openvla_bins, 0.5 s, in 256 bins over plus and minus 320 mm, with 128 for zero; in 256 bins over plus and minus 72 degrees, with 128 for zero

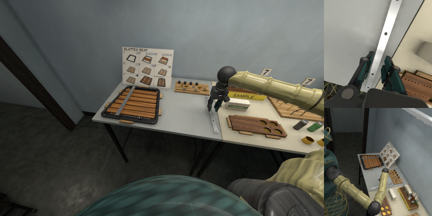R 330 -6 765, 0 71 71, 100 6 -7, 32. Base. Head -18 45. Camera 592, 0 -71 -71

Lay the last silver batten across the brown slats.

128 137 137 128 128 128 72 128 128 128 128 128
